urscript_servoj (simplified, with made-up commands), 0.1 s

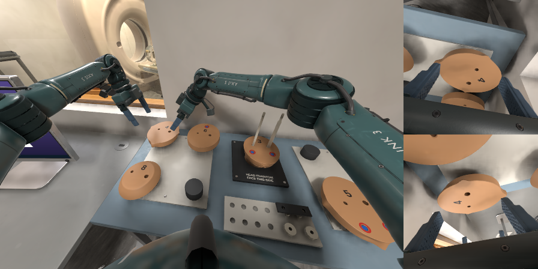R joints 98 3 -104 53 -55 56 -38, 589 102 137, 9 55 -83, -98 17 1, 95. L joints 93 30 -87 42 -74 95 -87, 613 261 141, -6 -31 -95, 98 -18 0, 95. Torso joints 329. Base. Head 0 40. Camera 114 0 458, 76 0 -64, 0 -100 0
right: servoj([1.7140, 0.0457, -1.8164, 0.9275, -0.9528, 0.9811, -0.6704])
right: rq_move(36)
left: servoj([1.6249, 0.5205, -1.5126, 0.7257, -1.2835, 1.6530, -1.5168])
left: rq_move(36)
set_torso([0.329])
set_base([0.000, 0.000, 0.0000])
set_head([0.0010, 0.7007])

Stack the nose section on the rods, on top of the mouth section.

right: servoj([1.6565, 0.0340, -1.8250, 0.8952, -0.9711, 0.9481, -0.7034])
left: servoj([1.5742, 0.5075, -1.5162, 0.7018, -1.2947, 1.5998, -1.5414])
set_base([0.000, 0.000, 0.0002])
